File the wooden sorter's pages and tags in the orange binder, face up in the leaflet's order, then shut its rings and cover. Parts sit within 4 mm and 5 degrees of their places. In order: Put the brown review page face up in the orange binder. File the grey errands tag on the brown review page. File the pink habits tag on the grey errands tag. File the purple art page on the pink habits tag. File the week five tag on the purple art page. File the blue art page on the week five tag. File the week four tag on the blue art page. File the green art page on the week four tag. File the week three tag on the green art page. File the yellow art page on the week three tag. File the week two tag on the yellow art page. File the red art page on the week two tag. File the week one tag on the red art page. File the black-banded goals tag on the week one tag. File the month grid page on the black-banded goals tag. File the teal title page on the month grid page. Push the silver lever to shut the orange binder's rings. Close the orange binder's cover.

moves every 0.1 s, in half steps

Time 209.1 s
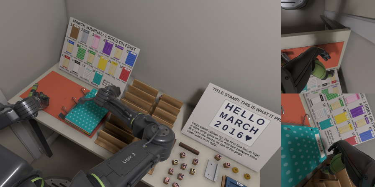C550 R503696392530595509491494599040t515509624i515585625m506544574r490540566l479539560e537627308 L411694391481510598499400510042t515482624i524425625m506424626r490459566l479461559e364684309

R501520498
R499514498
R494506495
R490500495
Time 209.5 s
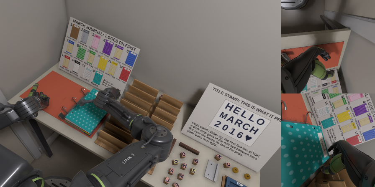C550 R502700391530595509491494599040t515509624i515585625m506544574r490540566l479539560e536629308 L411694391481510598499400510042t515482624i524425625m506424626r490459566l479461559e364684309

R490496495
R491496496
R495498497
hold
hold
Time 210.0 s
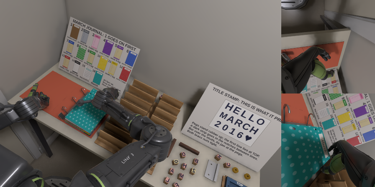C550 R501700391530595509491494599040t515509624i515585625m506544574r490540566l479539560e536629308 L411694391481510598499400510042t515482624i524425625m506424626r490459566l479461559e364684309

hold
R498498499
R497498497
R495498497
R495496497
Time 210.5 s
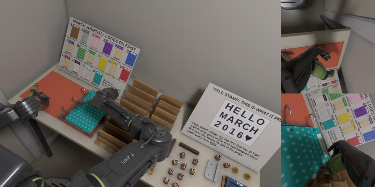C550 R500700391530595509491494599040t515509624i515585625m506544574r490540566l479539560e536630308 L411694391481510598499400510042t515482624i524425625m506424626r490459566l479461559e364684309

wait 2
R499498498
hold
R502498499t500506500i500493500
R512498505t500512500i500487500
R522492510i500487500
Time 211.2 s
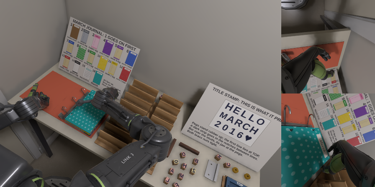C550 R501699391530595509491494599032t515514624i515579625m506544574r490540566l479539560e536629308 L411694391481510598499400510042t515482624i524425625m506424626r490459566l479461559e364684309

R517464508t500510500i500488500
R501436502t500509500i500491500e510458505
R470430498497500503500t500508500i500496500
R438440495492500509500t500503500i500496500
